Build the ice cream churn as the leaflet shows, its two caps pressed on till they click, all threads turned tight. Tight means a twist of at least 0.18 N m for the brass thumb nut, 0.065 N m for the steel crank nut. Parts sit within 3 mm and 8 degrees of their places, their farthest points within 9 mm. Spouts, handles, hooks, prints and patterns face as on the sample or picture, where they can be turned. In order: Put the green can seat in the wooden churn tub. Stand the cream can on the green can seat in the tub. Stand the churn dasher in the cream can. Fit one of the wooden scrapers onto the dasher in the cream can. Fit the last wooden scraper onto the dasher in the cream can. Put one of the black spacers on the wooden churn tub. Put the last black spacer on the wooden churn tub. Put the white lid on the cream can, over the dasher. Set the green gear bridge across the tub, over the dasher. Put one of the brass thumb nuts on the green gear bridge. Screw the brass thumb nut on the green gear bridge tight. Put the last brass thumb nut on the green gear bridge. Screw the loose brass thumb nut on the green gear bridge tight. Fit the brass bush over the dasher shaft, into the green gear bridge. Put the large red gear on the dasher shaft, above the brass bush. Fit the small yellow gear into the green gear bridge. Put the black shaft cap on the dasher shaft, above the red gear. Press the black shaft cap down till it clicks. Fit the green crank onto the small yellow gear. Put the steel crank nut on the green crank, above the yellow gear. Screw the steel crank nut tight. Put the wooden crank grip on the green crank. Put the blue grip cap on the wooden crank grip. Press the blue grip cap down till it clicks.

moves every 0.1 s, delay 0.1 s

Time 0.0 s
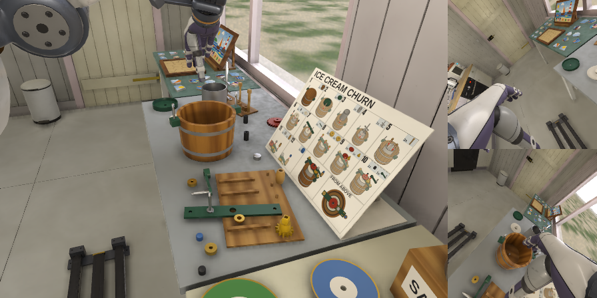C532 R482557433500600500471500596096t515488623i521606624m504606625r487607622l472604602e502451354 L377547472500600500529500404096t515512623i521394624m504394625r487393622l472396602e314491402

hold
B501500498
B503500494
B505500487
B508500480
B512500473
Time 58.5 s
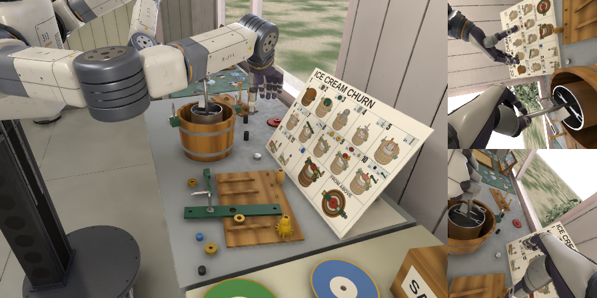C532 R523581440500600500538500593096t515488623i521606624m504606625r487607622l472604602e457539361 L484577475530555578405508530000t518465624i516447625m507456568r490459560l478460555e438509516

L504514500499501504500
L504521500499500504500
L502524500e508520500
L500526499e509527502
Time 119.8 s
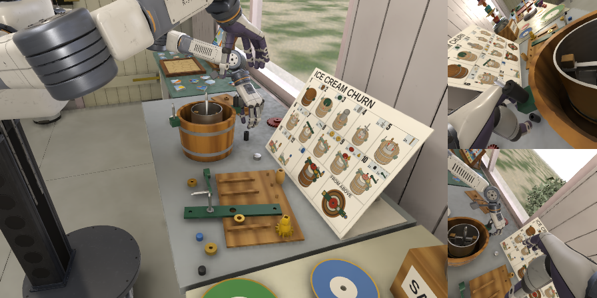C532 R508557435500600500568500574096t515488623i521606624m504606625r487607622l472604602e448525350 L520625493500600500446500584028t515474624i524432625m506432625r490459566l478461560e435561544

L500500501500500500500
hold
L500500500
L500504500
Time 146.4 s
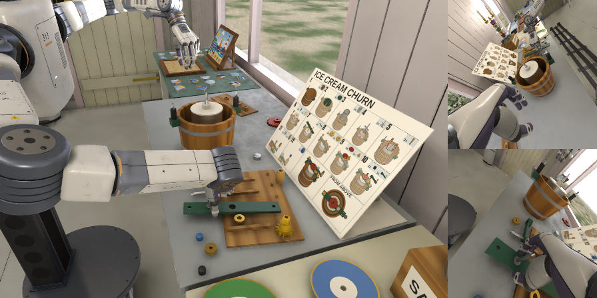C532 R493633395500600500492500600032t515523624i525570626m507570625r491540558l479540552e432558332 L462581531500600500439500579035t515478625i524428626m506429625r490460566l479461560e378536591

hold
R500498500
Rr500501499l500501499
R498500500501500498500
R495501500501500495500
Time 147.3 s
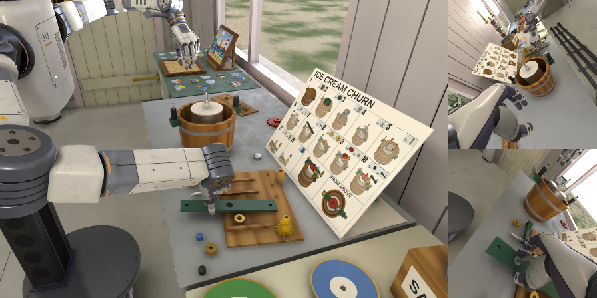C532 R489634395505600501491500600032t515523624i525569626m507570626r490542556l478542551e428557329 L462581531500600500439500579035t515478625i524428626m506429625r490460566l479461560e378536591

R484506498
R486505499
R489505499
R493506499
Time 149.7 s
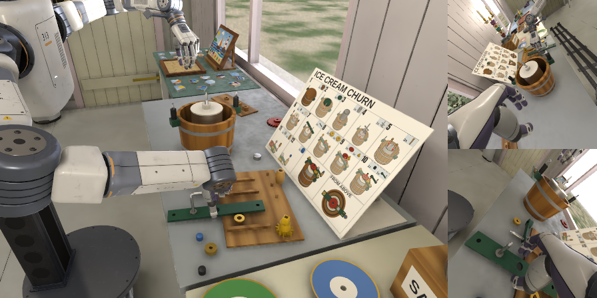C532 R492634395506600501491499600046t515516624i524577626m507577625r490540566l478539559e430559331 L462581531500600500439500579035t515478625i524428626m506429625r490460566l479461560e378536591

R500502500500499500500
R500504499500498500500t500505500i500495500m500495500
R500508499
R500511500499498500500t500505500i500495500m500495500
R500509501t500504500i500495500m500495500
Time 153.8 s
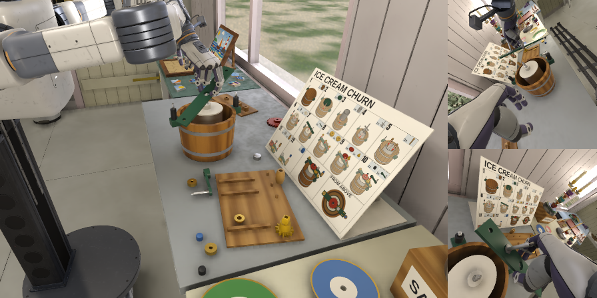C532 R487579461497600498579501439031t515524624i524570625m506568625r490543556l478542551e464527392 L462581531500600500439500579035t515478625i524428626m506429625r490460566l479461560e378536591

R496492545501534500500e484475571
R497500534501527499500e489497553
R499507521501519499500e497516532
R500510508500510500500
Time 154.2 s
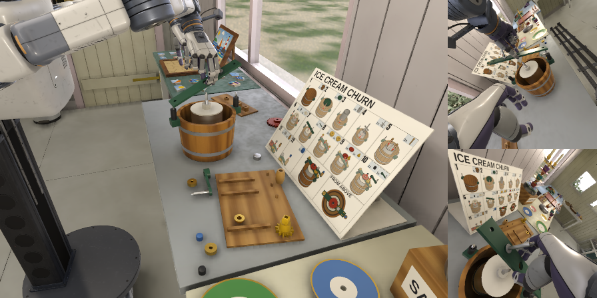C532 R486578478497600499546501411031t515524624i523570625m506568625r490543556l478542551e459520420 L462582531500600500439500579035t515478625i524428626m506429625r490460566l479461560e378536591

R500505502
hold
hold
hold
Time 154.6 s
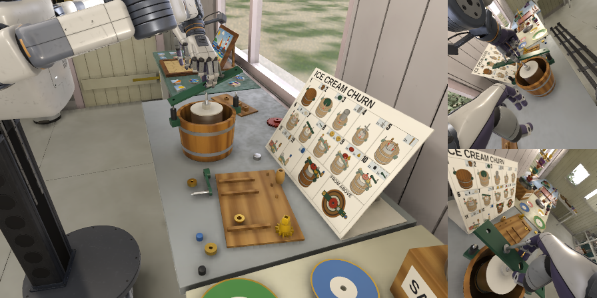C532 R486580478497600499543501410031t515524624i523570625m506568625r490543556l478542551e460522422 L462581531500600500439500579035t515478625i524428626m506429625r490460566l479461560e378536591

R502498502495499506500e495496514
R504497503489499513500e486488531
R504496505484498518500e476483547
R503495506484498516500e471486550
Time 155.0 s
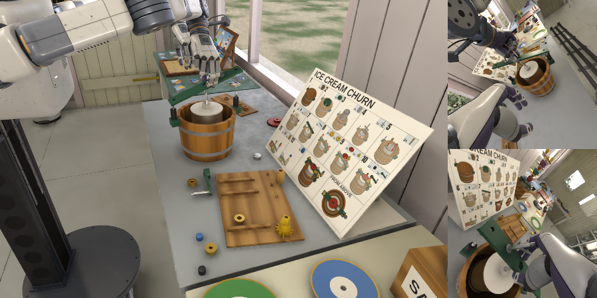C532 R486580478483598488544496410031t515524624i523570625m506568625r490543556l478542551e455519431 L462582531500600500439500579035t515478625i524428626m506429625r490460566l479461560e378536591

R501495504490498510500e478490536
R501496501496499504500
R501497499
hold
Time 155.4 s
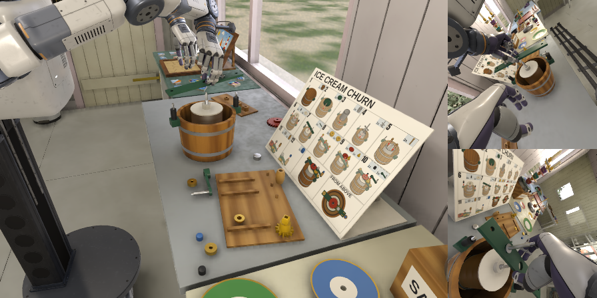C532 R486579479474594479546493412031t515524624i523570625m506568625r490543556l478542551e450517440 L462581531500600500439500579035t515478625i524428626m506429625r490460566l479461560e378536591

hold
R498501500498500499500t502527491
R497504499496500498500
R498509498
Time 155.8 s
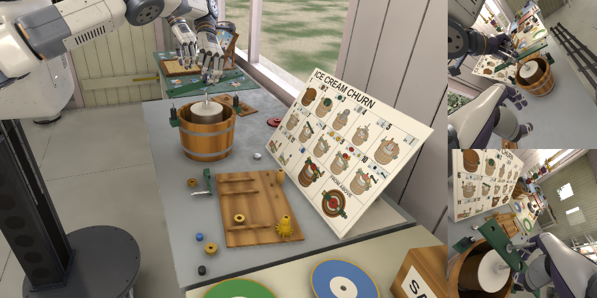C532 R486580479475594477546490412031t515524624i523570625m506568625r490543556l478542551e449517441 L462582531500600500439500579035t515478625i524428626m506429625r490460566l479461560e378536591

R499511499
R500512500
R500511500
R500509500
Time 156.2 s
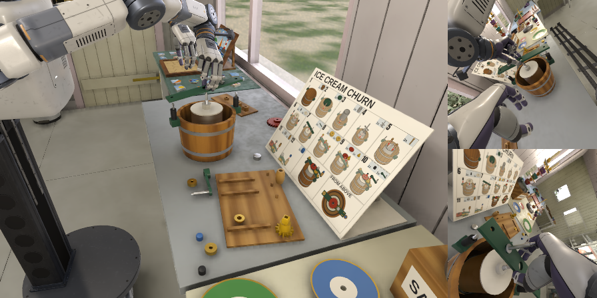C532 R486584479476594475546489412031t515524624i523570625m506568625r490543556l478542551e450520441 L462582531500600500439500579035t515478625i524428626m506429625r490460566l479461560e378536591

R499508500e504509499
R499507500e504509499
R500506500e504509499
R500505500
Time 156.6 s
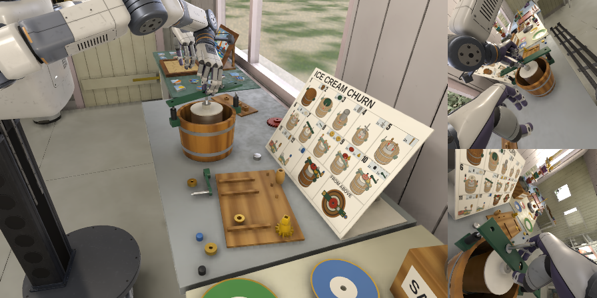C532 R486588479476594475546489412031t515524624i523570625m506568625r490543556l478542551e451523441 L462581531500600500439500579035t515478625i524428626m506429625r490460566l479461560e378536591

R500504500
hold
hold
hold
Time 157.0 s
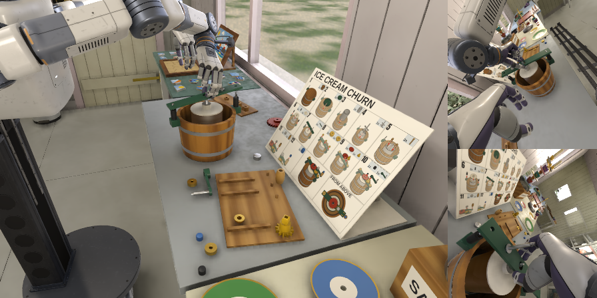C532 R486589479476594475546489412031t515524624i523570625m506568625r490543556l478542551e452525441 L462582531500600500439500579035t515478625i524428626m506429625r490460566l479461560e378536591

R500501500499500501500t501527491i499483495
R499503501498501501500
R499505501
R499504501499500501500
R500504500499500502500e497503504
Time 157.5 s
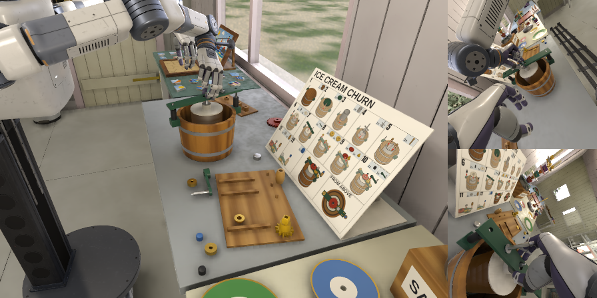C532 R486591479475593474546488412031t515524624i524570625m506568625r490543556l478542551e451527442 L462582531500600500439500579035t515478625i524428626m506429625r490460566l479461560e378536591

R500503500499500503500e496502506
R500503500e497502506
R500502500499500502500e498503505
R500503500e498503504
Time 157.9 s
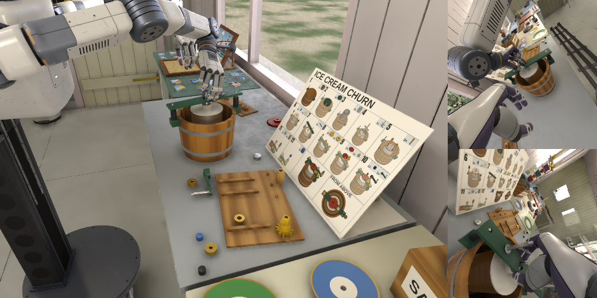C532 R486593479472592473546488412031t515524624i524570625m506568625r490543556l478542551e450528444 L462582531500600500439500579035t515478625i524428626m506429625r490460566l479461560e378536591

R500502500
R500503500
R500504500
hold
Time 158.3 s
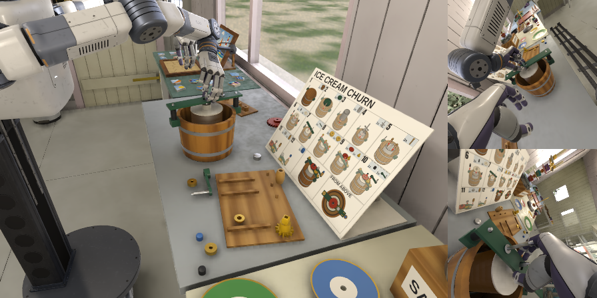C532 R486593479471592472546488412031t514524624i524570625m506568625r490543556l478542551e450529445 L462581531500600500439500579035t515478625i524428626m506429625r490460566l479461560e378536591

R500504500
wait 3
R500502500
R501500500
R501499501
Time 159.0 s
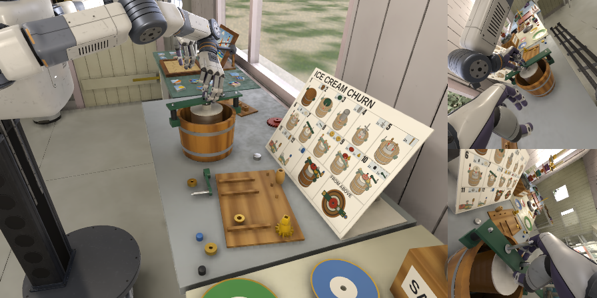C532 R486593479471592472546488412031t514524624i524570625m506568625r490543556l478542551e450529445 L462581531500600500439500579035t515478625i524428626m506429625r490460566l479461560e378536591

hold
R500499500500500500500
R500500500
R500501500t503527492m500490497
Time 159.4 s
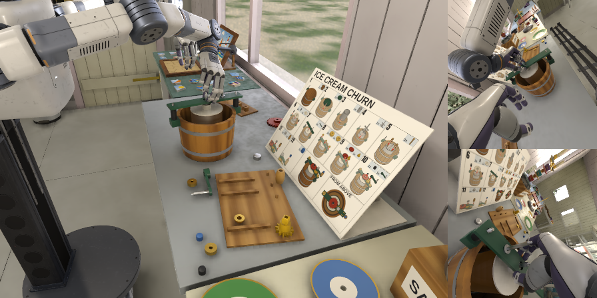C532 R486594479471592472546488412031t514524624i524570625m506568625r490543556l478542551e450529445 L462581531500600500439500579035t515478625i524428626m506429625r490460566l479461560e378536591

R500501500
R500501500
hold
hold
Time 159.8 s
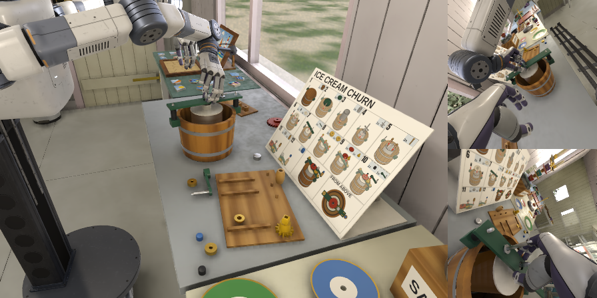C532 R486594479471592472546488412031t514524624i524570625m506568625r490543556l478542551e450530445 L462581531500600500439500579035t515478625i524428626m506429625r490460566l479461560e378536591

hold
hold
hold
hold
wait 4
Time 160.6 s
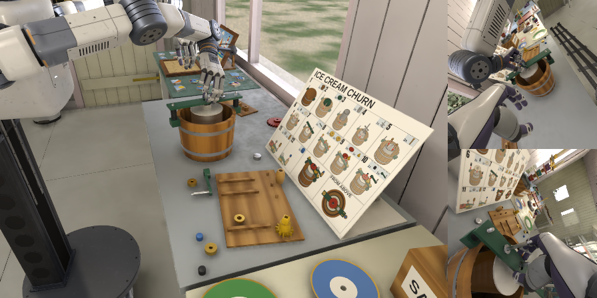C532 R486595479471592472546488412031t515524624i524570625m506568625r490543556l478542551e450530445 L462582531500600500439500579035t515478625i524428626m506429625r490460566l479461560e378536591

hold
hold
Rt504527492i497482495
R500498500
R500497500
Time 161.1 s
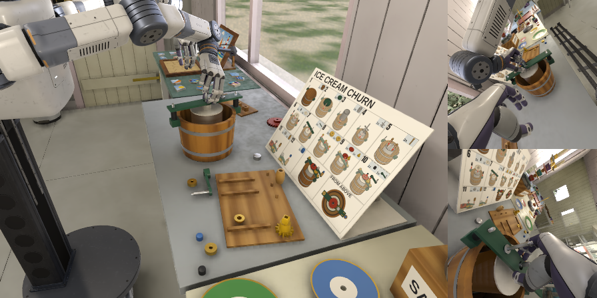C532 R486595479471592472546488412031t515524624i524570626m506568625r490543556l478542551e450530445 L462581531500600500439500579035t515478625i524428626m506429625r490460566l479461560e378536591

Rt503525492i498484495m500491497
R500497499t501511498i499493499m500496499
Rt500499500i500501500m500501500
Rt500497500i500502500m500503500
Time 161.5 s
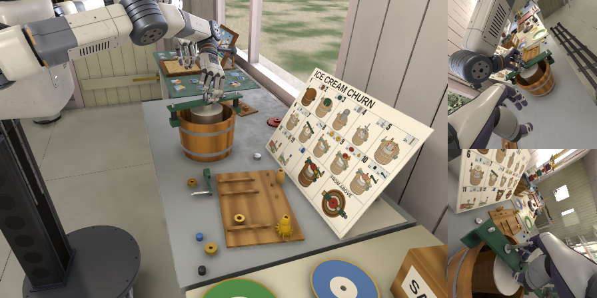C532 R486594479471592472546488412032t515523624i523571626m506568625r490543556l478542551e450529445 L462581531500600500439500579035t515478625i524428626m506429625r490460566l479461560e378536591

Rt500496500i500504500m500505500
Rt500494500i500506500m500507500r500499502l500499501
Rt500496500i500504500r500500504l501498505
Ri500501500r500499503l500499504
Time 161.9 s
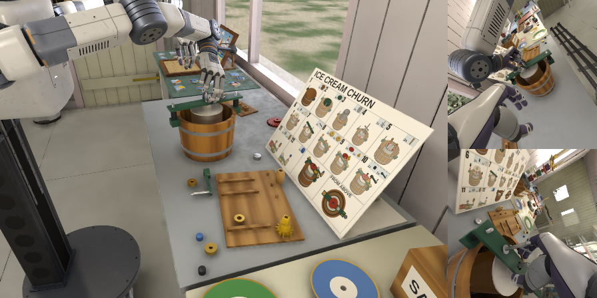C532 R486594479471592472546488412043t515518625i523576626m506574625r490542557l478541551e450529445 L462581531500600500439500579035t515478625i524428626m506429625r490460566l479461560e378536591

Rr500498506l500499503
R500499499503500497500t500501500m500501500r500498505l500500502
R499496499508500492500r500499505e510484479
R498491497513500487500r500500502l500500502e517479465
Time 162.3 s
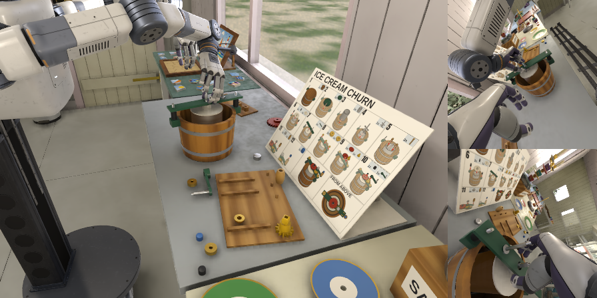C532 R487594479473593474546489412045t515517624i523576626m506576625r490540564l478540556e451527442 L462582531500600500439500579035t515478625i524428626m506429625r490460566l479461560e378536591

R497488497516500484500r500500502e519482457
R497484497516500483500r500500501l500500502e517486457
R497482498515501485500e513489462
R498476499511501489500e509493472
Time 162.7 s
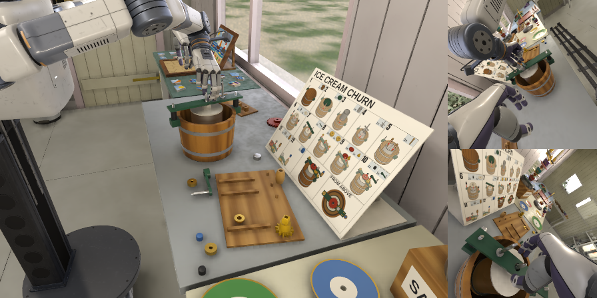C532 R486589478493600493544497410044t515518624i523576626m506576625r490540566l478540558e457521427 L462581531500600500439500579035t515478625i524428626m506429625r490460566l479461560e378536591

R499472500l501500501e505497483
R499473497501496499500e503496488
R499479493499490500500l501499501e500487486
R498492485499481500500e499478476
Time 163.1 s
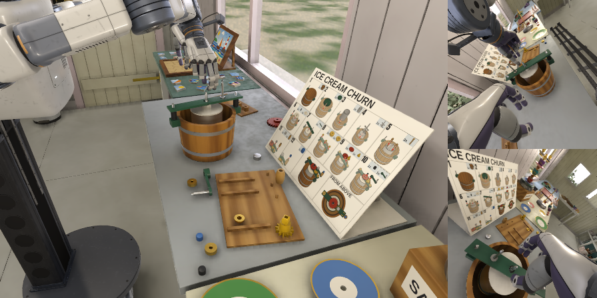C532 R486580478500600501545500411044t515518624i523576626m506576625r490540566l479540559e459519422 L462581531500600500439500579035t515478625i524428626m506429625r490460566l479461560e378536591

R496503478500474500500e501479464
R495514471500468501500e506491452
R495518469500465501500t500503500i500496500m500498500e508502445
R495521469500463500500t500505499i500497499
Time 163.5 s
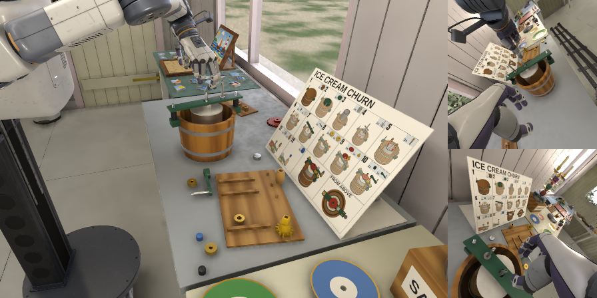C532 R485581470500600500574500433044t515518624i523576626m506576625r490540566l479539560e460513404 L462581531500600500439500579035t515478625i524428626m506429625r490460566l479461560e378536591

R494520471500463500500t500501500i500497500m500499500
R494521471500463500500t500505499i500496499m500497499
R494520471500464500500t499499500i500499500m500499500e494508442
R494521470500464500500t500505500i500497500m500497500r500500499e490509440
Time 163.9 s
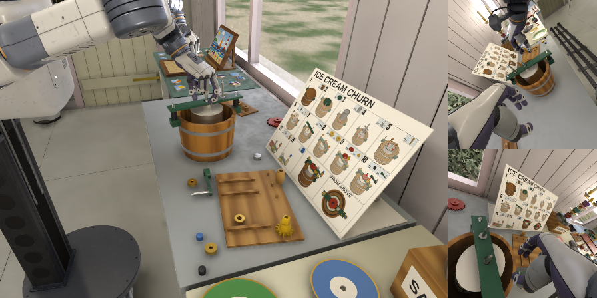C532 R483588460500600500595500469037t516521624i523572625m506574625r490540566l479539560e461516388 L462581531500600500439500579035t515478625i524428626m506429625r490460566l479461560e378536591

R494521469500464500500t500499501i500502501m500500501r499500500e486512439
R495521469500463500500i500501500m500499500e481514438
R495521470500464500500i500502500
R495522471500463500500
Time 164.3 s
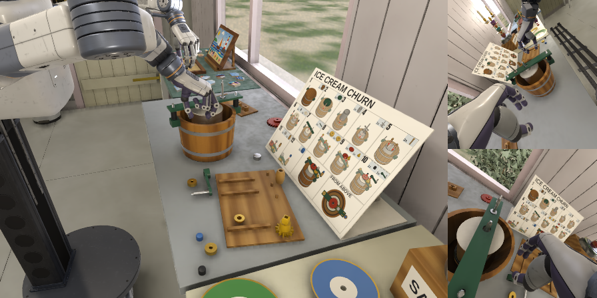C532 R480597447500600500597500523035t515522625i523572626m506573625r490540566l479539560e453521359 L462582531500600500439500579035t515478625i524428626m506429625r490460566l479461560e378536591

R495522472500463500500r501500500
R495524473500463500500
R495525474500463500500e475518463
R496525476500465500500e479520471
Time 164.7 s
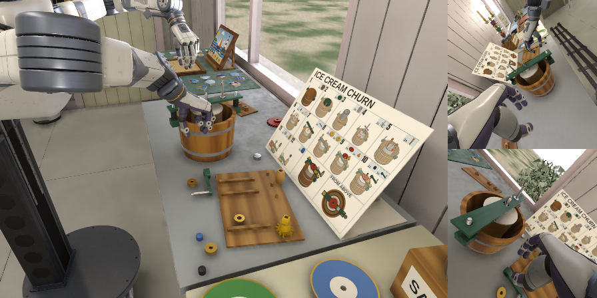C532 R478604438500600500580500561036t515522625i523572626m506572625r490540566l479539560e446526346 L462581531500600500439500579035t515478625i524428626m506429625r490460566l479461560e378536591

R497525479500467500500e485514480
R497525482500469500500e493506492
R498525485500470500500e498510497
R499525488500471500500e499523496
